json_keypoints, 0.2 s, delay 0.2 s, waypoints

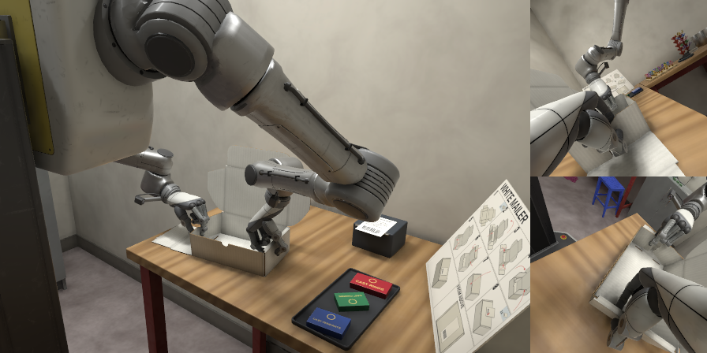R 496 -129 36, 2 -36 -93, -7 93 -36, 9, tips 16 29 122, 21 54 120, 6 55 77, -11 44 64. L 481 102 36, -10 -53 -85, 0 85 -53, 0, tips 20 -49 119, 18 -65 127, 7 -48 67, -11 -47 60. Base. Camera -362 -635 618, 80 49 -34, 52 -85 1
{"right": {"points": [494.0, -85.5, 147.7, 497.4, -142.7, 41.3, 495.3, -115.6, 30.6], "thumb": [16.1, 29.0, 122.3], "index": [20.5, 54.2, 120.3], "middle": [6.2, 54.5, 76.7], "ring": [-10.6, 44.0, 64.5]}, "left": {"points": [492.6, 165.3, 137.5, 480.8, 110.7, 30.9, 480.8, 93.7, 41.4], "thumb": [19.7, -49.2, 118.8], "index": [18.0, -64.7, 127.0], "middle": [7.0, -48.3, 67.4], "ring": [-11.5, -46.6, 59.7]}, "base": [0.0, 0.0, 0.000]}

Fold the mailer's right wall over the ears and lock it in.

{"right": {"points": [493.4, -78.8, 140.4, 497.7, -140.8, 37.3, 496.2, -122.9, 28.4], "thumb": [16.1, 32.0, 122.3], "index": [20.9, 51.3, 119.4], "middle": [6.2, 54.9, 77.4]}, "left": {"points": [493.6, 166.4, 135.1, 480.3, 111.1, 29.0, 480.4, 94.2, 39.7], "thumb": [17.7, -65.8, 112.6], "index": [25.1, -33.3, 104.8], "middle": [7.0, -48.4, 67.9], "ring": [-11.5, -46.5, 59.7]}, "base": [0.0, -0.1, -0.001]}
